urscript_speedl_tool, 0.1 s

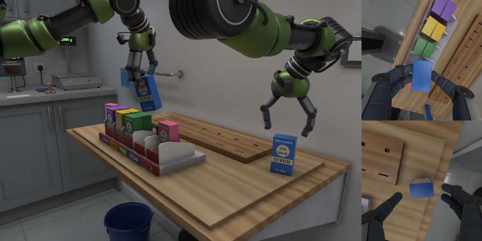R 284 192 678, 7 99 12, 85 0 -52, 78, tips 0 -48 145, 12 48 147, -12 47 147. L -110 79 796, 0 99 12, 51 -10 86, 29, tips 0 23 145, 12 -23 147, -12 -22 147. Base. Camera 338, 0 25 97, 100 0 0

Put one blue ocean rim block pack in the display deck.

speedl(in_tool([0.000, 0.000, 0.000, 0.00, 0.00, 0.00]), a=5) # right
rq_move(95) # right
set_thumb([0.000, 0.000, 0.000]) # right
set_index([0.000, 0.000, 0.000]) # right
set_middle([0.000, 0.000, 0.000]) # right
speedl(in_tool([-0.067, -0.004, 0.102, 0.12, 0.48, 0.74]), a=5) # left
rq_move(227) # left
set_thumb([0.000, 0.000, 0.000]) # left
set_index([0.000, 0.000, 0.000]) # left
set_middle([0.000, 0.000, 0.000]) # left
set_base([0.000, 0.000, 0.00])
